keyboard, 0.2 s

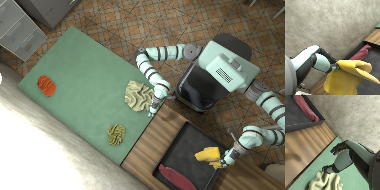R 58 1112 184, 0 100 0, -49 0 -87, 51, tips 13 7 105, 18 71 105, 3 71 105. L 372 973 -85, -17 95 -25, 54 30 78, 0, tips 13 -27 105, 18 -38 104, 3 -39 105. Base. Camera 1245, -1 97 25, 100 1 0

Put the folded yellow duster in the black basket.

L> d13 f3 w6 i1
